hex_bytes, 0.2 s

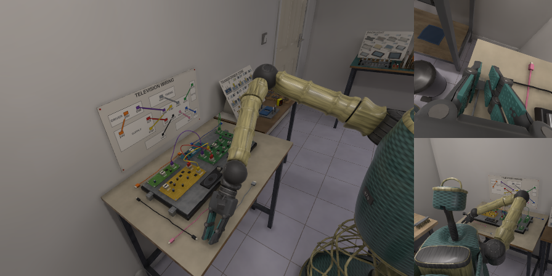R -32 680 414, -41 71 -57, -81 1 59, 17. Base. Camera 718, -4 55 83, 100 7 0

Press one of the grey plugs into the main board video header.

89F8006797FF7157F7EEB800800800
